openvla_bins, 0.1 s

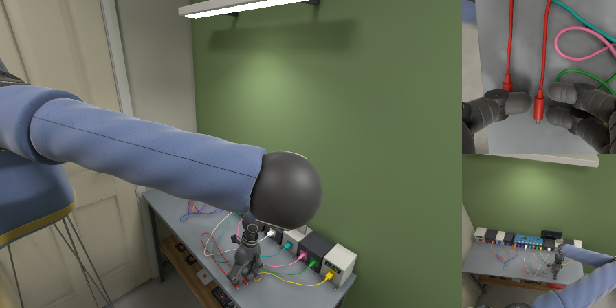R 46 484 890, -12 94 33, 76 -13 64, 15, tips 0 -19 159, 15 18 160, -15 18 160. Base. Camera 814, 1 -91 -41

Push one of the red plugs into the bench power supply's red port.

128 128 128 128 128 128 11 128 129 128 128 126 128 128 126 128 128 128 128
